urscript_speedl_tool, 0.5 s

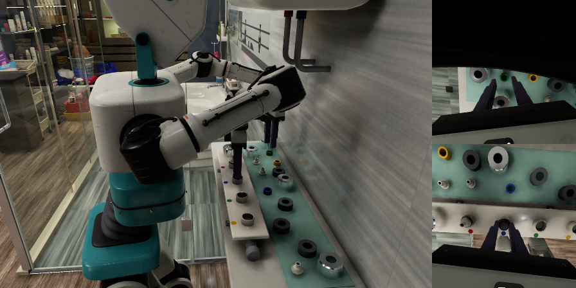R 69 533 942, 0 100 1, -1 1 -100, 28. L 230 556 1242, 0 100 0, 33 0 -94, 43. Base. Camera 614, 0 41 91, 100 1 0

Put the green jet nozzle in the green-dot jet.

speedl(in_tool([-0.001, 0.001, 0.011, 0.00, 0.00, 0.00]), a=5) # right
rq_move(206) # right
speedl(in_tool([0.001, -0.001, 0.065, 0.00, 0.00, 0.00]), a=5) # left
rq_move(169) # left
set_base([0.000, 0.000, 0.000])
